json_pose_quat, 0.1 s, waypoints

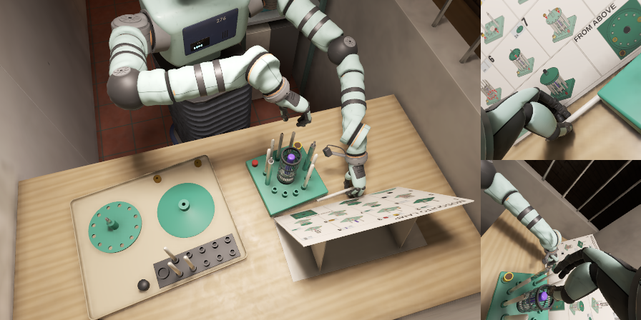R 535 33 278, 0 0 -100, 71 71 0, 22, tips 13 22 104, 20 57 106, 6 57 105. L 712 170 15, 0 -7 -100, -100 10 0, 6, tips 12 -28 104, 20 -46 106, 6 -47 105. Base. Camera 905 -325 1000, -41 22 -89, 49 87 -1
{"right": {"position": [0.535, 0.033, 0.278], "rotation": [0.001, -0.384, -0.923, 0.002], "gripper": 0.022, "thumb": [0.013, 0.022, 0.104], "index": [0.020, 0.057, 0.106], "middle": [0.006, 0.057, 0.105]}, "left": {"position": [0.712, 0.170, 0.015], "rotation": [0.026, 0.672, -0.740, 0.025], "gripper": 0.006, "thumb": [0.012, -0.028, 0.104], "index": [0.020, -0.046, 0.106], "middle": [0.006, -0.047, 0.105]}, "base": [0.000, 0.000, 0.000]}

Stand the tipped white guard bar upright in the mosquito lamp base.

{"right": {"position": [0.535, 0.033, 0.279], "rotation": [-0.001, -0.381, -0.925, 0.002], "gripper": 0.021}, "left": {"position": [0.711, 0.175, 0.037], "rotation": [0.027, 0.668, -0.743, 0.023], "gripper": 0.000, "thumb": [0.013, -0.035, 0.102], "index": [0.019, -0.042, 0.104], "middle": [0.005, -0.045, 0.104]}, "base": [0.000, 0.001, 0.000]}
